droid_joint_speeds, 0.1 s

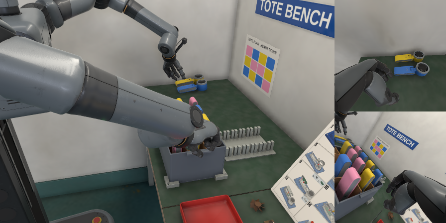R joints 17 116 -45 119 -119 -2 -140, 489 -330 964, 33 11 -94, 89 29 35, 18, tips 17 29 123, 25 64 124, 6 64 124, -13 41 66. L joints 99 54 -125 72 -91 55 -24, 676 297 912, 50 -19 -85, 19 -93 32, 45, tips 17 -16 124, 26 -77 125, 6 -77 125, -13 -40 67. Torso joints 673. Base. Camera 205 -813 1403, 29 81 -50, 94 -34 -1

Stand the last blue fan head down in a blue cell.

[0.00, 0.00, 0.00, 0.00, 0.00, 0.00, 0.00, 0.81, 0.000, 0.000, 0.000, 0.000, 0.000, 0.000, 0.000, 0.000, 0.000, 0.000, 0.000, 0.000, -0.48, -0.25, -0.01, -0.55, -0.85, -0.32, -0.27, 0.54, 0.000, 0.000, 0.000, 0.000, 0.000, 0.000, 0.000, 0.000, 0.000, 0.000, 0.000, 0.000, 0.001, 0.000, 0.000, 0.00]
